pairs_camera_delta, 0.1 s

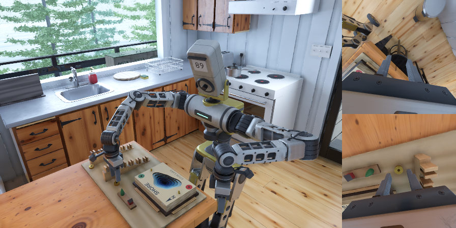R -262 294 1144, 3 91 42, -63 -31 71, 42. L 180 321 864, 3 91 42, -23 42 -88, 42. Base. Camera 802, -3 -91 -42

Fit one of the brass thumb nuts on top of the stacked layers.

R: position x=+1 y=+22 z=+10 rotation rx=-0.1 ry=+0.0 rz=+0.1 | L: position x=+0 y=+0 z=+0 | base forward=+0 left=+0 turn_left=+0.0
